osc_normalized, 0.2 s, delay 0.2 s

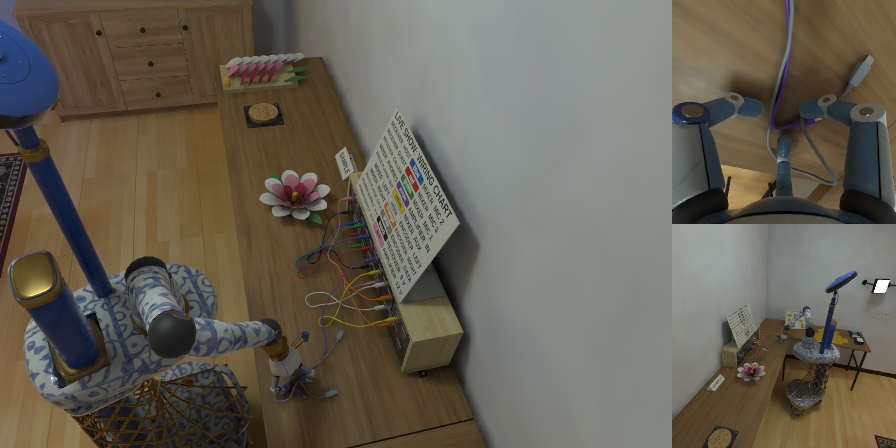R 332 -310 16, 22 -20 -96, -24 -96 15, 45, tips 0 -33 133, 24 14 134, -27 16 132. Base. Camera 27 -902 1430, 38 56 -74, 86 -51 5

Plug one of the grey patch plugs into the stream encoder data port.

[0.000, 0.000, 0.000, 0.000, 0.000, 0.000, -0.05, 0.000, 0.000, 0.000, 0.023, 0.011, 0.007, 0.000, 0.000, 0.000, 0.000, 0.000, 0.000]
